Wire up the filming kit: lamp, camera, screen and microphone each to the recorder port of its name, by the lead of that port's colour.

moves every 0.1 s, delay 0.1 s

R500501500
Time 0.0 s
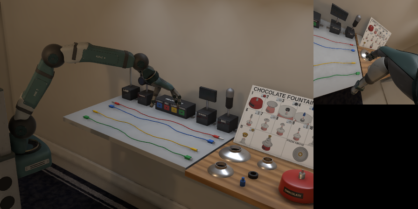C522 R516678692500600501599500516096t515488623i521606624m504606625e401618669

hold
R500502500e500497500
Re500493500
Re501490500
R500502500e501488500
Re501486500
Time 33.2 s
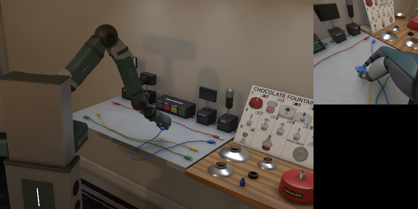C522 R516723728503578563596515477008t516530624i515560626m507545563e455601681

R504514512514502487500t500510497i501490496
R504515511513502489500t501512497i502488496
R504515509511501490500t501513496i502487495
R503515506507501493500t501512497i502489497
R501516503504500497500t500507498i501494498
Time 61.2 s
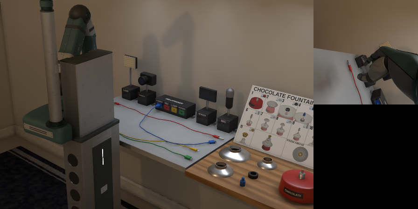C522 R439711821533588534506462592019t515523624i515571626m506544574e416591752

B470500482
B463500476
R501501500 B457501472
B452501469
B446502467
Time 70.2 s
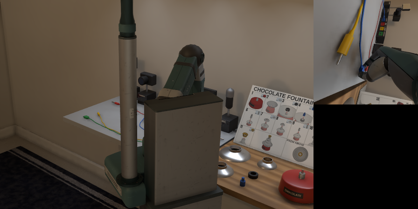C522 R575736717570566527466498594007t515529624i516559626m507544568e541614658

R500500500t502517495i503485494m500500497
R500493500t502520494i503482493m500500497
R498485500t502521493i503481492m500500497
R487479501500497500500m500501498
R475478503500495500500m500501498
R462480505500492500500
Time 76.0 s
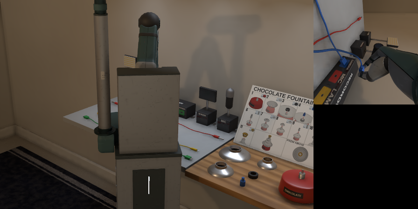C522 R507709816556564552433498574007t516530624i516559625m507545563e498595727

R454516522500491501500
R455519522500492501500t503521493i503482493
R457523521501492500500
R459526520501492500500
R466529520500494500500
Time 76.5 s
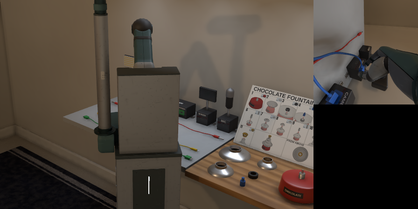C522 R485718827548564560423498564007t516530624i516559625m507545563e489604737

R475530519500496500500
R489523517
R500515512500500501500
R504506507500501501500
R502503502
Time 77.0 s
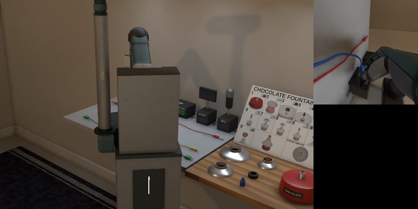C522 R478729835545565561421498561007t516530624i516559625m507545563e485615746

hold
hold
hold
R501501502499499498500
R503501505497498496500
R504501507
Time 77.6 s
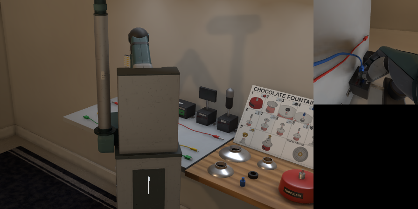C522 R479729836546564561420500560007t516530624i516559625m507545563e485616746

R505501506498500498500
R505501506
R504501505
hold
hold
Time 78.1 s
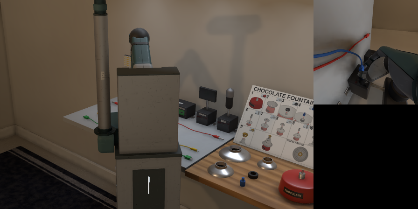C522 R480729839547565560420504560007t517530624i516559625m507545563e485617747

hold
R505501505500501500500t501529488i505474488
R508501507t502532486i506471486
R510501508501502500500t501532486
R510502508i506470485
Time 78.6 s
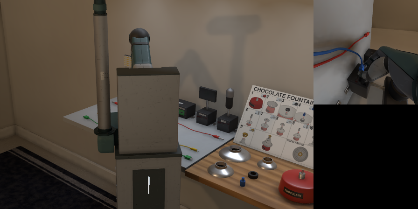C522 R481728840548565559420504560006t519532624i516560626m507545563e486617747

Rt498529487i506468484
R505503503500501500500
hold
hold
R502503501500500500500
R501503499
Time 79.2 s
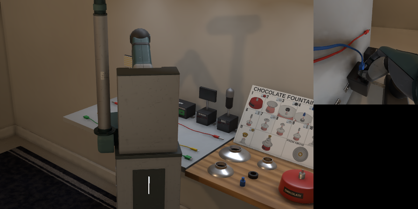C522 R483728841548565559421503561005t519533623i516561626m507545563e487617747

R501503499
R501503499
hold
hold
R500501500500500500500
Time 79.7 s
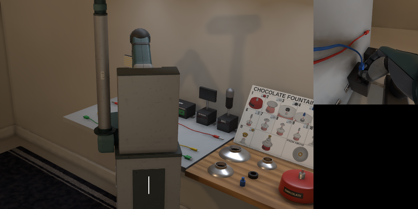C522 R482729840548565559421503561005t517533623i516561626m507545563e487617747

hold
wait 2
Rt499525490i505472487
Rt499511497i501487496
Rt500499500i500501500
Rt500498500i500503500
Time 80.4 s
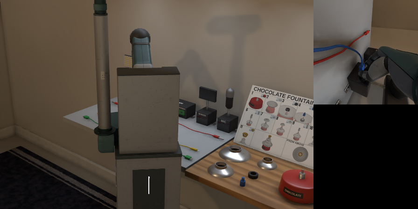C522 R482729840548565559421503561007t517531624i515561626m507545562e486617747

Rt500496500i500504500
Rt499492500i500509499m500499504
Ri500507499
Rt499497500i500504499m500499508
Rm500499507
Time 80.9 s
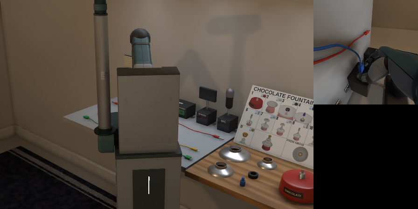C522 R482729840548565559421503561019t516523624i515570625m507544566e486617747

R499502498500501501500i500499500m499500506
R498504495501501502500t499501501
R497504493501501503500m500500502
R497504493501502504500
R498502496m500500501
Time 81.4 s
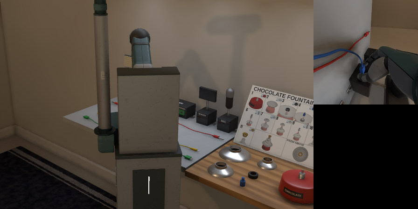C522 R481729838547566559422500562017t515524625i515570625m506543574e486617747

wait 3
R500501500
Rt500506499i500496500
hold
Rt500506500i500496500
Ri500496500
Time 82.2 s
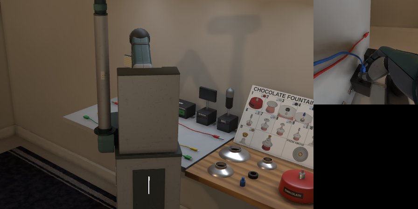C522 R481730837546566559422498563011t515529624i516566625m506543574e486617747

Rt500503500i500496500
Rt500504500i500496500
Rt500502499i500499499
Rt501507498i501493498m500500498
Rt501513496i502487496m500500497
Rt501515495i502485495m500500497
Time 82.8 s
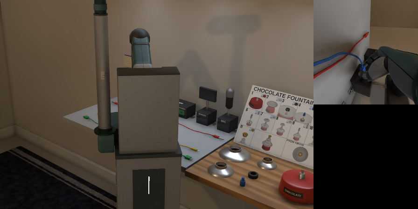C522 R481730837546566559422498563007t516532624i516564625m506543574e486617747

Rt501515495m500500497
Rm500500497
Rm500500497
Rm500500497
hold
R501501501t502521493i503480493m500500497
R503501503t503529487i505472487m500500497
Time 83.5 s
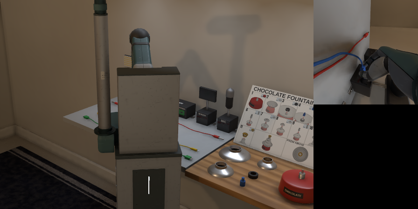C522 R481730838546566559422498563005t515533624i515562625m506544567e486617747

R505500504500501500500t503530487i505471487m500500497
R507500506m500501498
R508501506i504470486
R507501506501501500500m500501499
hold
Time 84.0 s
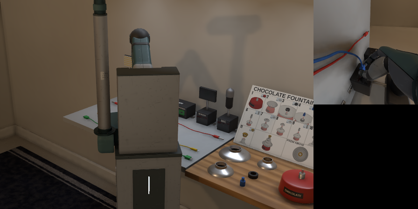C522 R482729838547566559423498563004t517534624i518563625m506545563e486617747

hold
R506501506
R506501507
hold
hold
R505502505
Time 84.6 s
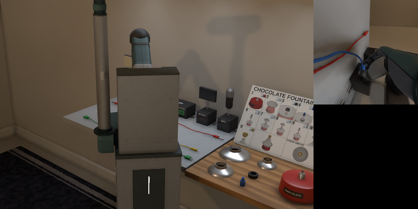C522 R482729839547566559423498564004t518534624i517563625m506545563e487617747

hold
R504502504
R504502505
hold
R502501502500500500500
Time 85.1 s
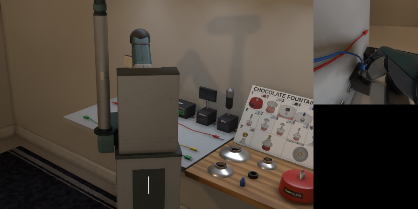C522 R482729839547566559423498564004t518535624i517563625m506545563e487617748

R499501499
R499502498
hold
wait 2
R500501499t501515495i502484495
Rt501500500i500499500
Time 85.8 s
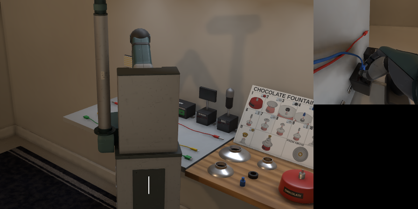C522 R482729839546566559423498564005t517534624i516563625m506545563e486617747

Rt500498500i500502500
Rt500496500i500503500
Rt499491500i500507500m500499503
Rt499491500i500507500m500499507
Rt499494500i499503500m500498507
R500501500500500500500m500500506
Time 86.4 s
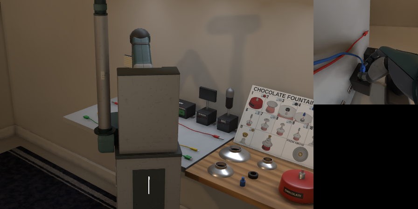C522 R482729838546566559423498563017t516526624i516571626m506544566e486617747

R499500499m500500505
R499498498m500500502
R497493496500499500500m500500502
R494487493
R493481490500498500500
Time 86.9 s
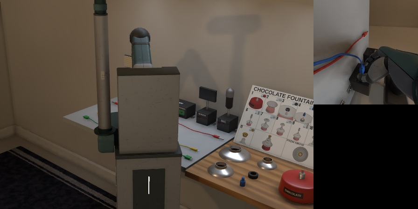C522 R481728838546566559422498563019t516523624i515571626m506543573e486616746

R491479486499498500500
R487481477497498501500
R482485467494498502500
R478490458491498503500
R476494454490498503500
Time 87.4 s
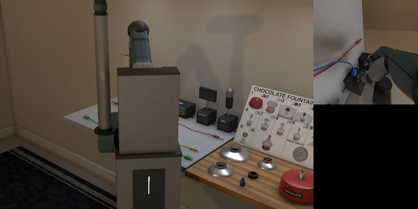C522 R475718828543569558420499560019t516523624i515571626m506543574e484605737

R475496453489497503500
R475496452489497503500
R476496452489497503500
R476496452489497502500
R475496453488496501500
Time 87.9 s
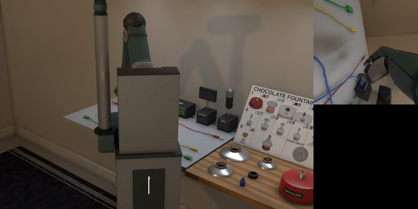C522 R463715803537580547417506556019t516523624i515571626m506543574e481594723

R474496453488496501500
R474496452489496501500
R474496452489495500500
R474496452489494499500
R473497452489494499500
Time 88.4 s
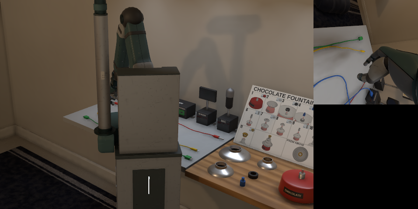C522 R451713778533588533413515548019t516523624i515571626m506543574e479586709

R474497454490494499500
R476497458491494498500
R482498468493495498500
R487500478495497499500
R492501489
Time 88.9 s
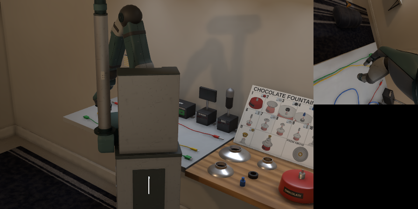C522 R441711757533592523410524535019t516523624i515571626m506543574e478583698

hold
R498501499
hold
hold
Rt499495501i499506501
Rt499484502i499517501
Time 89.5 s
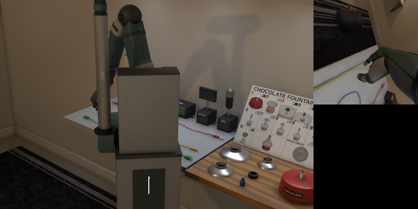C522 R439711754533592521409525534019t516523624i515571626m506543574e478582697

Rt500473501i500527500
Rt500471498i501527497
R500501500t500480497
hold
hold
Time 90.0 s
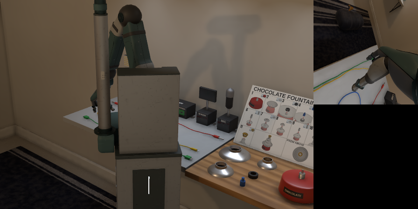C522 R438711754533592521409525534067t515491624i515603625m506543574e478582697

hold
hold
B501500497
B503500490
B506500478
B510500466
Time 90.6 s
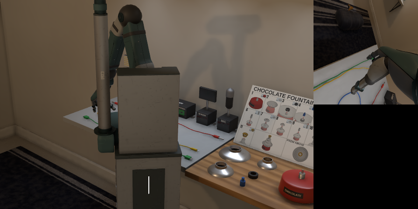C522 R439711755533592521410525535071t515488623i515604624m506543574e478582698

B513499454
R501501501 B516499445
B518499436
B521499430
B523498423
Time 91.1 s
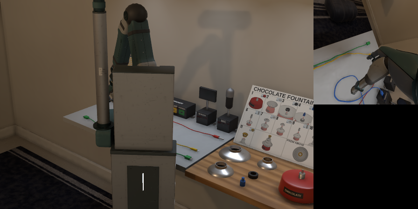C522 R455711770536592515417525549071t515488623i515604624m506543574e485582707

B524498419
B524498416
B524498416
B525498416
B524498420
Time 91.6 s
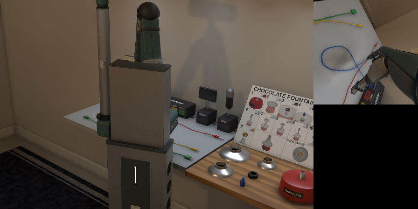C522 R488711789539592504434525571071t515488623i515604624m506543574e498582720

B523498424
B520498430
B518499438
B516499448
B513499457
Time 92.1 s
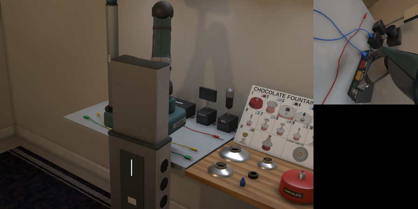C522 R522711798539592494455525586071t515488623i515604624m506543574e514582729

B510499467
B506499479
R499501500 B503499490
B499500494
B495500488
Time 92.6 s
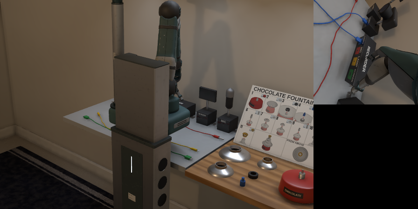C522 R536711799538592490464525590071t515488623i515604624m506543574e521582731

R500501499 B491500476
B488500464
B485500454
R501501500 B482500445
B479501437
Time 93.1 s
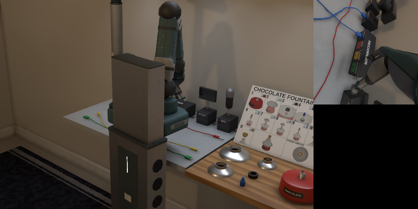C522 R542711792537592486472525593071t515488623i515604624m506543574e521582726

B476501430
B474501424
B472502418
R500501499 B472502413
B471502412
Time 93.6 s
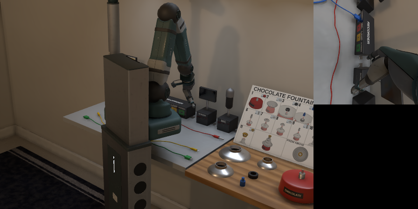C522 R556711772532592478495525597071t515488623i515604624m506543574e519582714

B470502412
B470503412
B471503413
B473502418
B474502425
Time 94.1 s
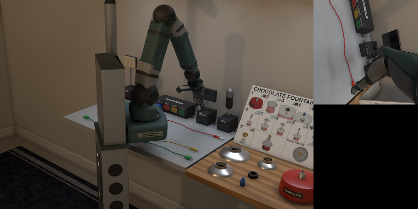C522 R566711744524592469525525594071t515488623i515604624m506543574e513582699

B476502430
B478502437
B481502446
B484501456
B488501466
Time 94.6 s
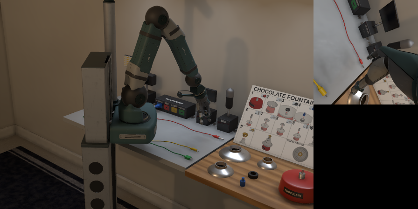C522 R567711720516592464546525585071t515488623i515604624m506543574e506582689

R500501501 B492501476
B495501486
hold
hold
hold
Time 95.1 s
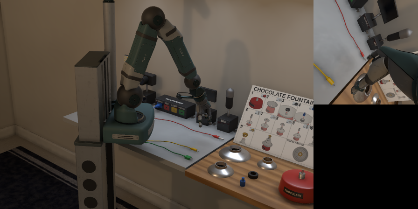C522 R566711713513592463553525581071t515488623i515604624m506543574e503582686

hold
hold
B500500500
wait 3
R502505504501500499500t500515501i500488501
R505509508502499497500t500516500
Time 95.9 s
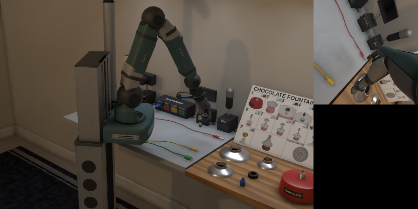C522 R566711713514592463553525581070t515489623i515604624m506543574e503582686

R507512510502499496500t500514498i500488499
R507512510502499496500t500509492i500489488
R507512510502499496500t500512485i500487483
R507512511503499496500t501509485i501490485
R506512511503499496500t501511490i501490493
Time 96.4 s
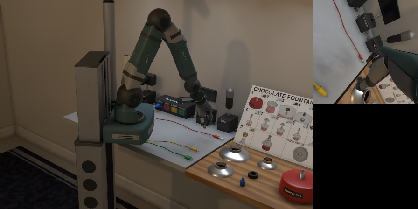C522 R570716718520592467553518583033t516513613i516579611m506543574e509585690

R506511511503499496500t501510496i501490498
R506512510503499496500
R507512510503499497500t501508500i501495500
R507512511503499497500t500500499i500499500
R507512511503499496500t500502498i501494497m500500498
